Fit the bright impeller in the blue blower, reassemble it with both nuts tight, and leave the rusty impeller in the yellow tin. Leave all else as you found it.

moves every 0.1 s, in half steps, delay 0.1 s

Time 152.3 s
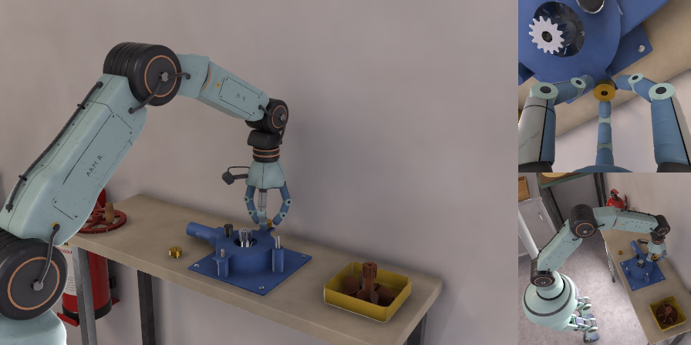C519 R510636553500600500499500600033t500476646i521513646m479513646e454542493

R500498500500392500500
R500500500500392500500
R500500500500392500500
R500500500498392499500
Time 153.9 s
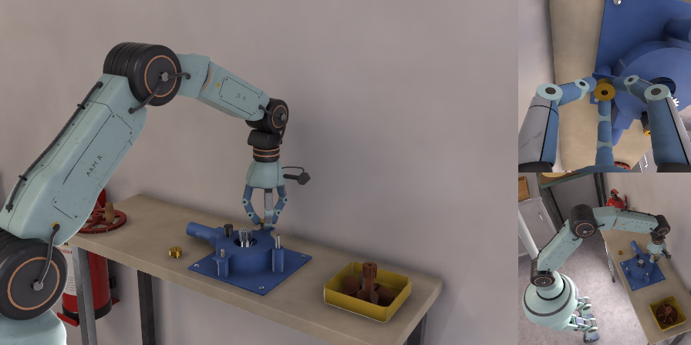C519 R510636553500600500416500445023t500480646i517510646m483510646e454542493

R500500500500604500500t500510496m511493495
R500500500500608500500t500511495i484492492m512491493
R500500500500610500500t500513495i482491491m513490493
R500500500500608500500t500514493i480490489m515489491
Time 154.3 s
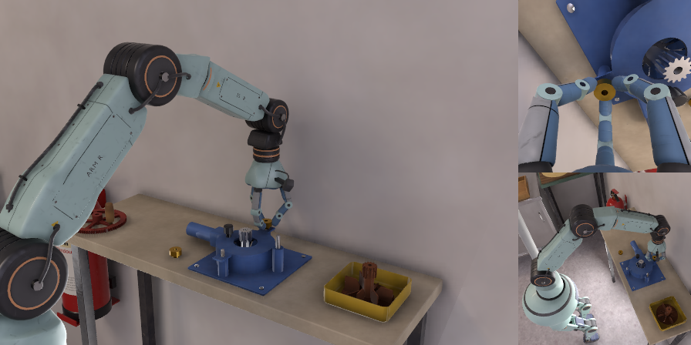C519 R510636553500600500402500519022t500481646i517509646m484510645e454542493

R500500500500606500500
R500500500500608500500
R500498500500608500500t500514494
R500498500500608500500
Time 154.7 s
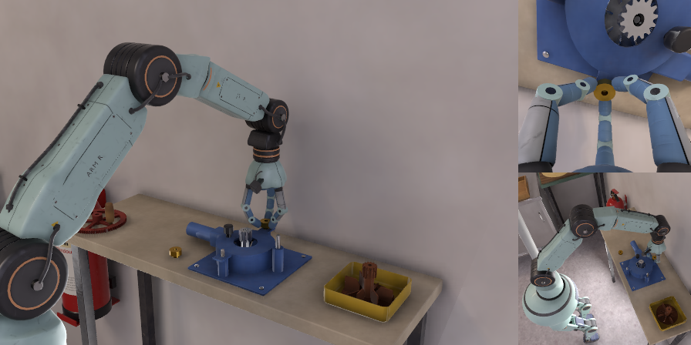C519 R510636553500600500446500584022t500481646i517509646m484510645e454542493

R500500500500608500500
R500500500500610500500
R500500500500610500500
R500500500500610500500
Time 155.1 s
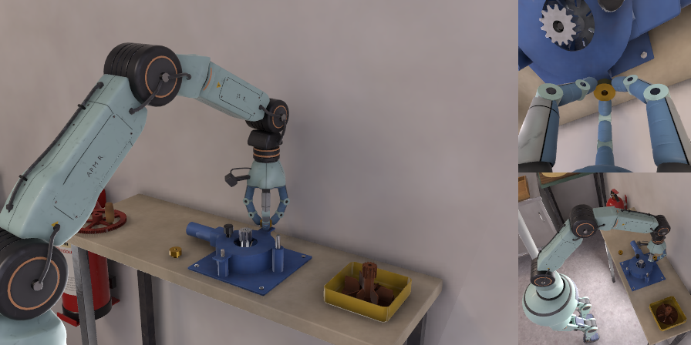C519 R510636553500600500524500597022t500481646i517509646m484510645e454542493

R500500500500608500500
R500500500500608500500t500514493i481491490m515489491
R500500500501608498500
R500500500501608498500
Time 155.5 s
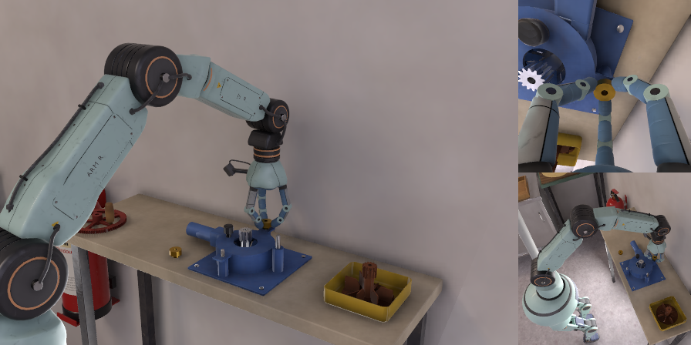C519 R510636553500600500587500549022t500481646i516509646m484510645e454542493

R500498500500604500500
R500500500500594500500t500511495i486493493m511491494
R500500500500562500500t500504499i495497498m504497498
R500498500500530500500t500499500i501500500m499501500
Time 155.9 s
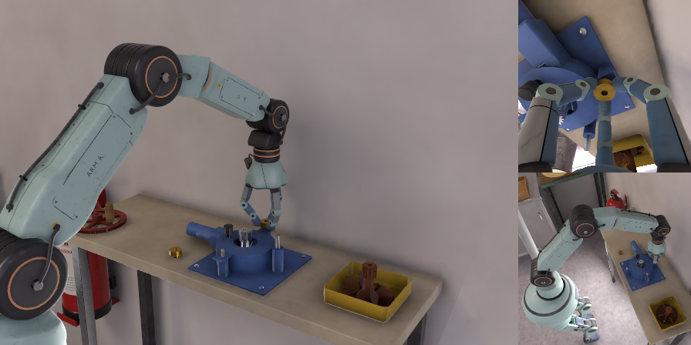C519 R510636553500600500598500480022t500481646i516510646m483510646e454542493

Rt500497500i503501500m498501500
R500500500t500497500i502502500m497501500
hold
Rt500499500i502501500m499500500
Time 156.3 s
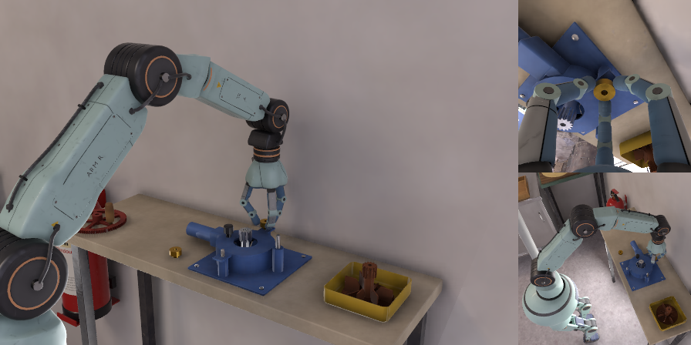C519 R510636553500600500596500473029t500477646i519511646m480511646e454542493

R500500500500492500500t500499500i502501500m499501500
R500500500500456500500t500498500
R500500500500414500500m499501501
R500500500500396500500
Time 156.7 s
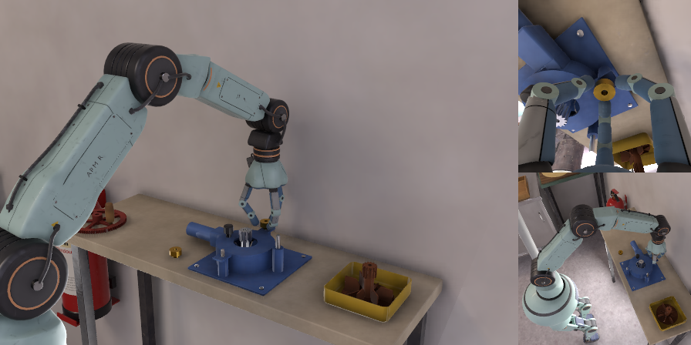C519 R510636553500600500600500506032t500476646i521512646m480512646e454542493

R500500500500394500500
R500500500500392500500m499500500
R500500500500392500500
R500500500500392500500
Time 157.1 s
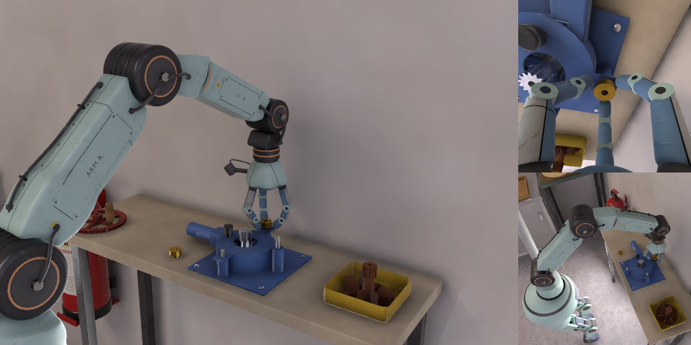C519 R510636553500600500565500576033t500475646i521512646m479512647e454542493

R500500500500392500500
R500500500500392500500
R500500500500392500500
R500500500500392500500
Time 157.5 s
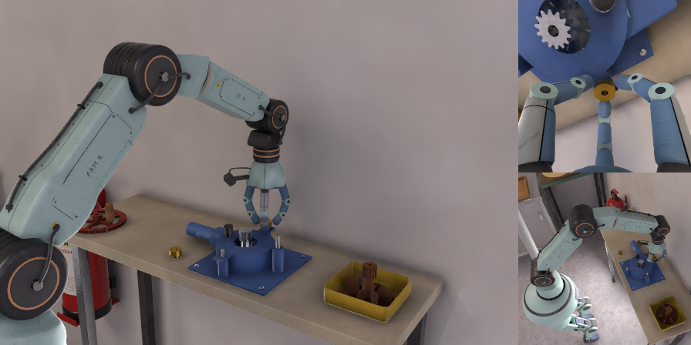C519 R510636553500600501489499599033t500475646i521512646m478512647e454542493

R500500500500392500500
R500500500498392499500
R500500500498392499500
R500500500500392500500
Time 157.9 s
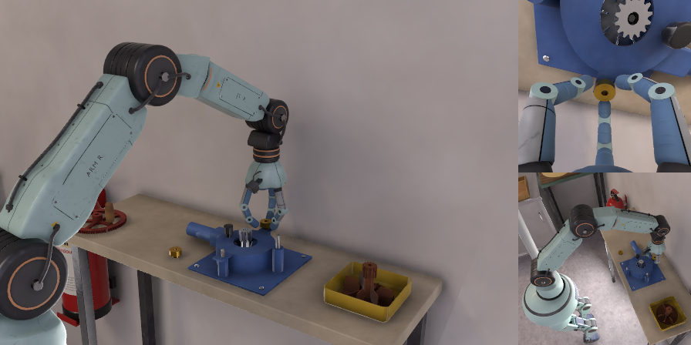C519 R510636553500600500421500561033t500475646i521512646m478512647e454542493

R500500500500392500500
R500500500500392500500
R500500500500392500500t500505500i496498500m504498500
R500500500500392500500
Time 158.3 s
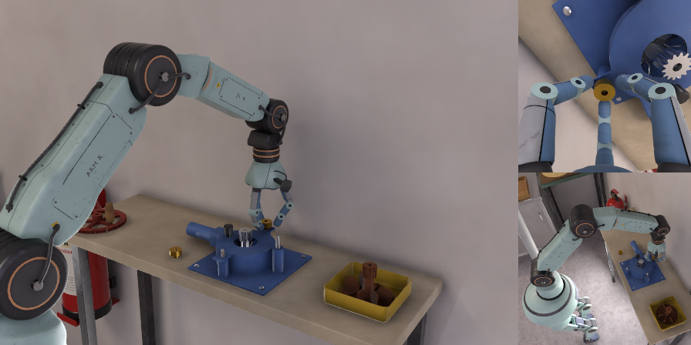C519 R510636553500600500401500484032t500476646i520512647m479512647e454542493

R500500500500400500500t500505500i496498500m504498500
R500500500500436500500t500499500i496497500m504497500
Rt500499500i496497500m505497500
Rt500503499i497498498m504498498
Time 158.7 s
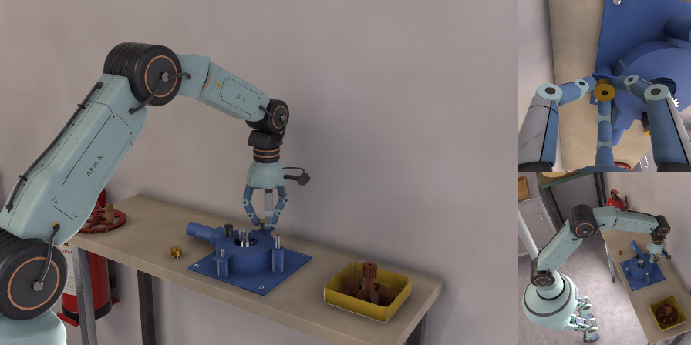C519 R510636553500600500420500440025t500478647i517510647m482509647e454542493

R502500501500500500500t500510496i490494494m511495494
R502500501t500515494i483490490m517491490
R500500500500508500500t500515493i481489489m519490489
R500498500500546500500
